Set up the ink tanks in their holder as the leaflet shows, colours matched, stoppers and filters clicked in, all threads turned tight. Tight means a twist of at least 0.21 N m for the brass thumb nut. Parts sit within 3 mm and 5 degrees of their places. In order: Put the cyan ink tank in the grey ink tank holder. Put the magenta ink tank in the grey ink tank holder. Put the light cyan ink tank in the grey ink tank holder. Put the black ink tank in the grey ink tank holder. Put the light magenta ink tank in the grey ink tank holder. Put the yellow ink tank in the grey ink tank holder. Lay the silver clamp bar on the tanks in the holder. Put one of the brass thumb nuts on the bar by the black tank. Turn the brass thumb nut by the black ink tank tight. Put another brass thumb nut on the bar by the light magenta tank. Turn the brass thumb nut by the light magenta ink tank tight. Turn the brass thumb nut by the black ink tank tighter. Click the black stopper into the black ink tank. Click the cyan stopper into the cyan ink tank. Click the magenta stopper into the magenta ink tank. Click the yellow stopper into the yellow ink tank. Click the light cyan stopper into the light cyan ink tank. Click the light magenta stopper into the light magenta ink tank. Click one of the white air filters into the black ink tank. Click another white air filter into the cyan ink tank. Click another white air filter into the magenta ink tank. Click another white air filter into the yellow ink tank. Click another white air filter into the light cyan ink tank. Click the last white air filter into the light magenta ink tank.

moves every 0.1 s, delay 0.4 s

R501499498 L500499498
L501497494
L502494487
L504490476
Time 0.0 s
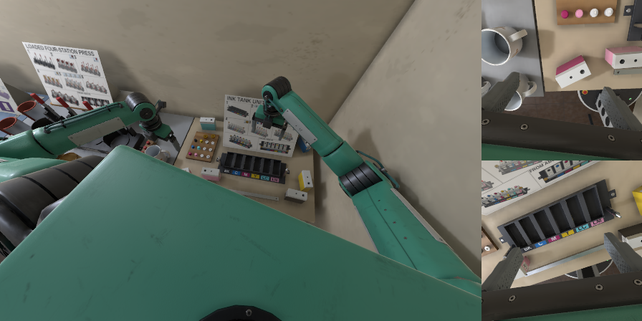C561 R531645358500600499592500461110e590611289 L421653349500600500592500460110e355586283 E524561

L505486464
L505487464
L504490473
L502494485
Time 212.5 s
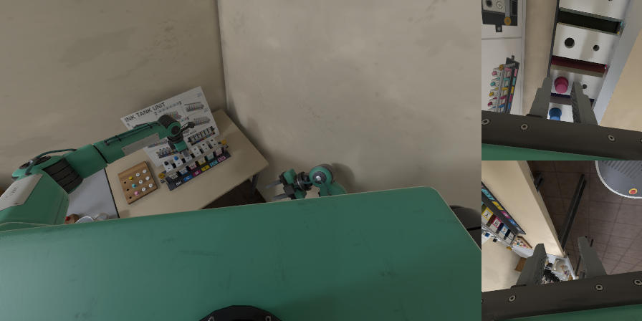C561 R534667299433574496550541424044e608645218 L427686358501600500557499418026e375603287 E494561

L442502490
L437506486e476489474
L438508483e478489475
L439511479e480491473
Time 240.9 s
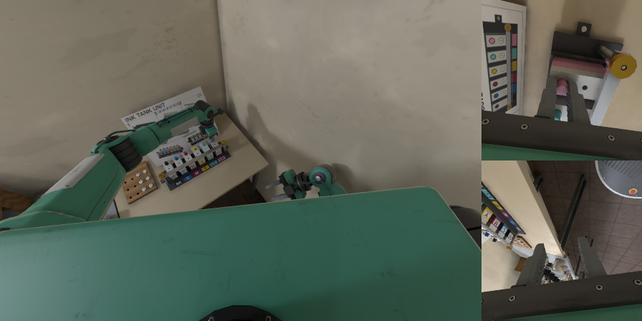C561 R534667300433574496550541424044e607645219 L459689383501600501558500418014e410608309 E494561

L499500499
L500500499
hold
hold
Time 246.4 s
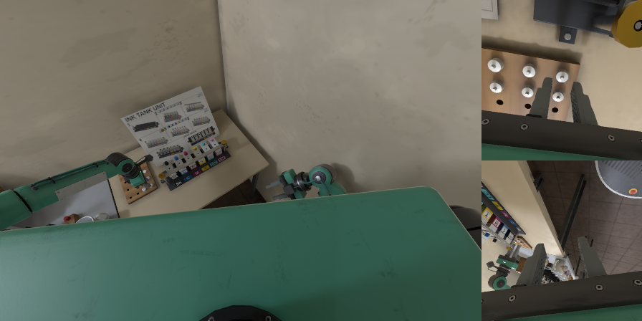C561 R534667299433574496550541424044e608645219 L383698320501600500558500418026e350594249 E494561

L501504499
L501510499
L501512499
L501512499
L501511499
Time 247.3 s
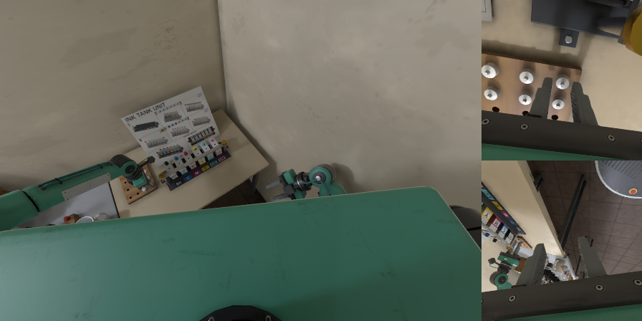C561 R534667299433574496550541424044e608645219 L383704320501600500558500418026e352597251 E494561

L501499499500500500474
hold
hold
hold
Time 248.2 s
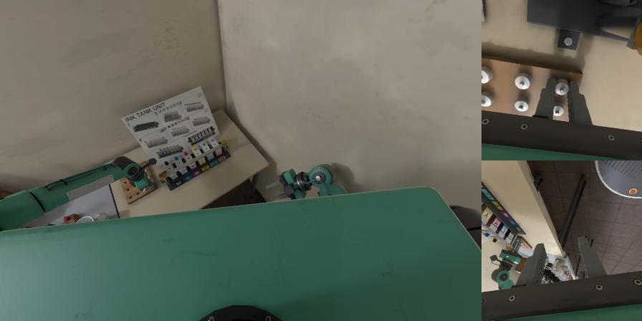C561 R534667299433574496550541424044e608645219 L383707320501600500558500418017e352598251 E494561

L511449506500482500500e492481498
L518455510500472500500e497488505
L522468513499464500500
L524481514499460500500
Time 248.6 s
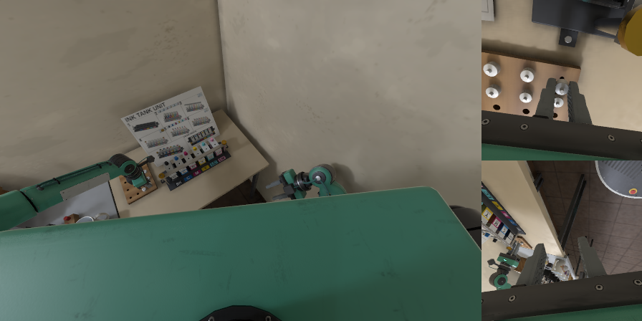C561 R534667299433574496550541424044e608645218 L384696320501600500561500420017e349592248 E494561

L525492514500459500500
L526496515501459500500
L526498514500458500500
L525498514500459500500e513515518
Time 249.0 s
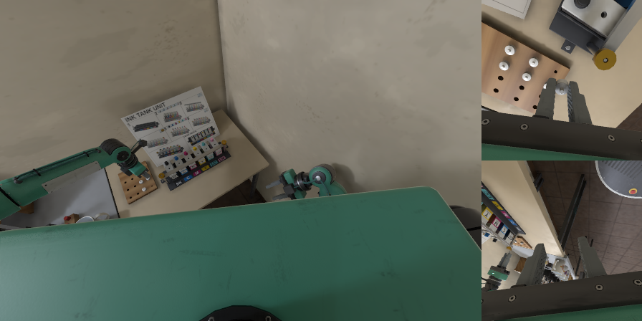C561 R534667299433574496550541424044e608645219 L391680325501600500589499455017e349591252 E494561

L524500514500462500500e513514517
L522503512500466500500e513515515
L515508507501477500500
L507512503501489500500
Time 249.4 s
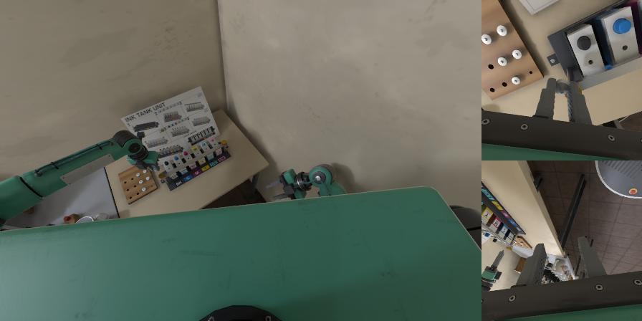C561 R534667299433574496550541424044e608645218 L402678332501600500599499516017e355598259 E494561

L502510500500496500500
hold
hold
hold
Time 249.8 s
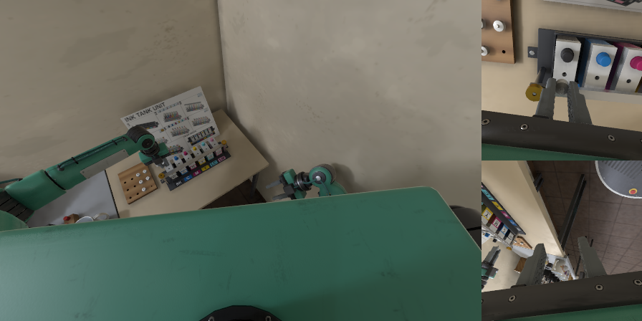C561 R534667299433574496550541424044e608645218 L410681336501600500583499555017e359603263 E494561

L501500499500499500500
L501502499
L501504500
L501504500501500500500
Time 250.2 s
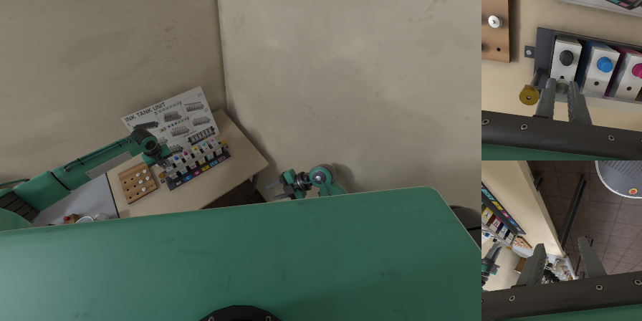C561 R534667299433574496550541424044e608645218 L410683337501600500582499557017e359604263 E494561

L501504499
L501504499
L501505499
L501505499
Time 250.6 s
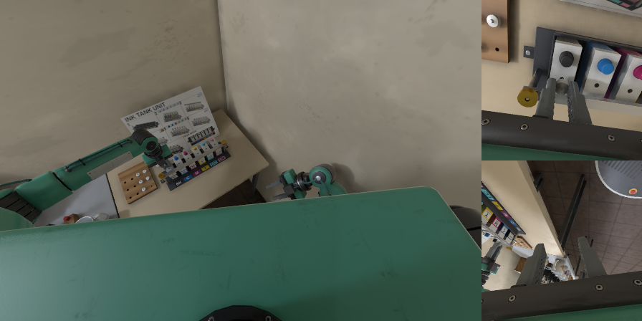C561 R534667299433574496550541424044e608645218 L410685337501600500582499558017e360604263 E494561

L501505499
L501505499
L501505499
L501507499
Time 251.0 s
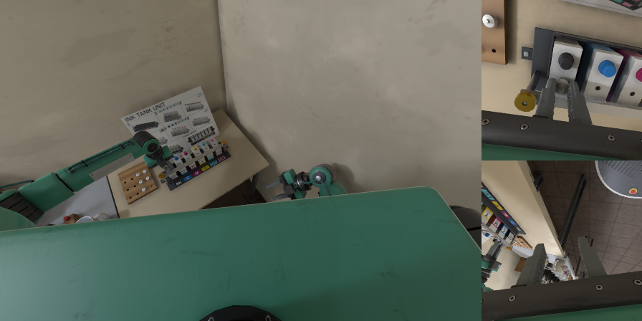C561 R534667299433574496550541424044e608645218 L410687337501600501582499558017e360605263 E494561

L501509499
L501499500
hold
hold
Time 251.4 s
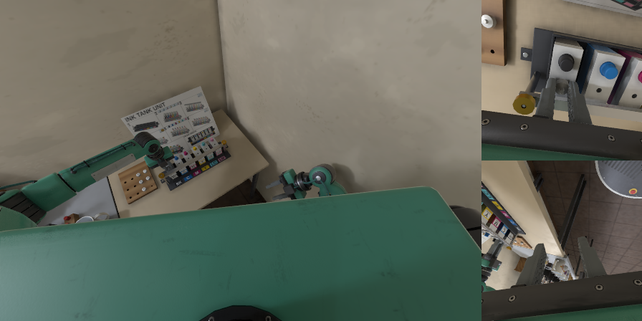C561 R534667300433574496550541424044e607645219 L410688338501600501582499558017e361606264 E494561

hold
hold
L501499500
L501498499
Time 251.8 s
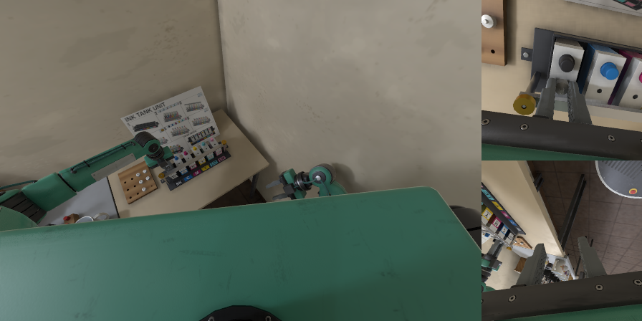C561 R534667299433574496550541424044e608645219 L410688337501600500582499558017e361606264 E494561

hold
L502497499
hold
hold
L501499499
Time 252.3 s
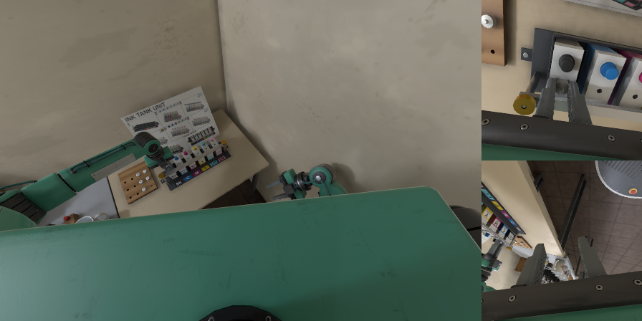C561 R534667299433574496550541424044e608645218 L410688337501600501582499558017e361606263 E494561

hold
hold
hold
L501498499500500500510
hold
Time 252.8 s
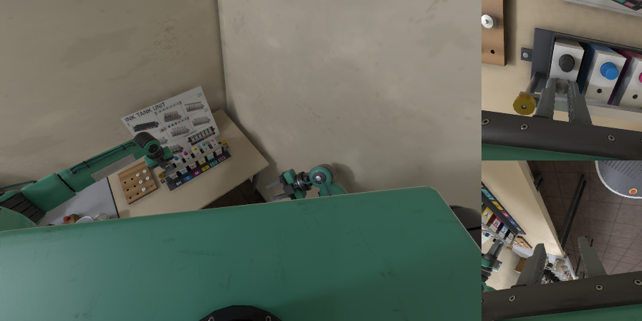C561 R534667299433574496550541424044e608645218 L410688337501600501582499558017e361606263 E494561

L501497499
hold
hold
hold
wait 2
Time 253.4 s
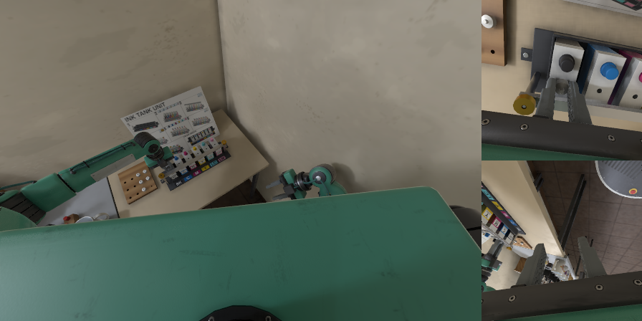C561 R534667299433574496550541424044e608645218 L410688337501600501582499558027e361606263 E494561

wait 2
L501498499
L501490499
L498483499
L490484497
L481488495
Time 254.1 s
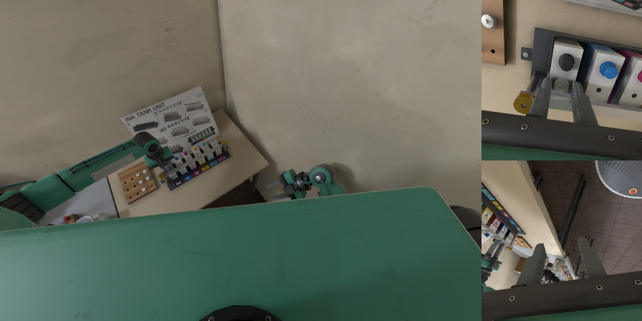C561 R534667299433574496550541424044e608645218 L410688337501600501582499558027e361606263 E494561

L464494492
L452500490
L447507489
L450514490499500500500
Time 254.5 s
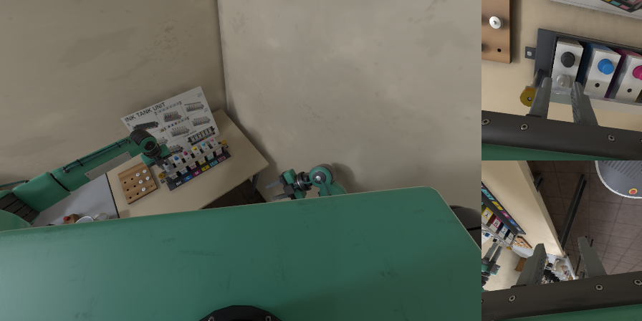C561 R534667299433574496550541424044e608645218 L408683336501600501582499558027e359603262 E494561

L461527492
L474535494500500500500e502506499
L488530497
L497520498
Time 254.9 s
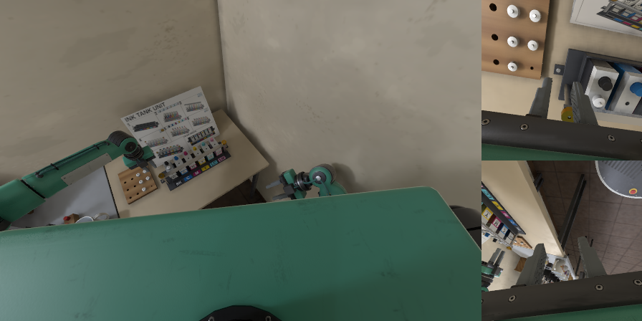C561 R534667299433574496550541424044e608645219 L386683332501600501582499558027e352596252 E494561

L501510498
hold
hold
hold
